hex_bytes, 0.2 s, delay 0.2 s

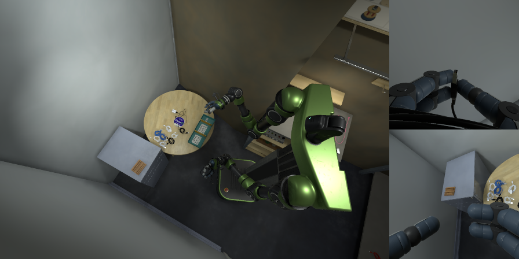R 85 1188 601, -81 57 -13, 24 53 81, 30, tips 0 -24 129, 12 23 131, -12 23 131. L 87 1409 186, -66 -12 -75, -39 -79 47, 1, tips 0 11 144, 12 -7 146, -12 -8 146. Base. Camera 1984, 1 93 36, 100 -1 0

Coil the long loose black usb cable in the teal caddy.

800800800800800800C2E80080080080080080080080080077A7397D4AA288EBF5FFF800800800800800800800800800800800800
